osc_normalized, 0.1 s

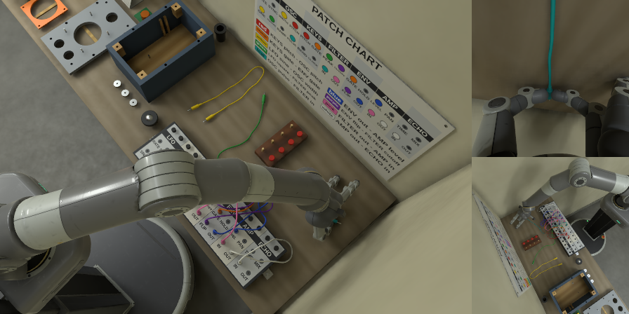R 635 -489 6, 18 -36 -92, 96 28 8, 4, tips 0 -16 158, 30 121 160, 0 11 161, -30 124 157. Base. Camera 311 -425 1184, 23 22 -95, 66 -75 -2

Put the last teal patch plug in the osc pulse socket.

[0.000, 0.001, 0.004, 0.000, 0.000, 0.000, 1.00, 0.000, 0.006, 0.000, 0.000, -0.006, 0.003, 0.000, 0.000, 0.000, 0.000, -0.006, 0.006, 0.000, 0.000, 0.000]
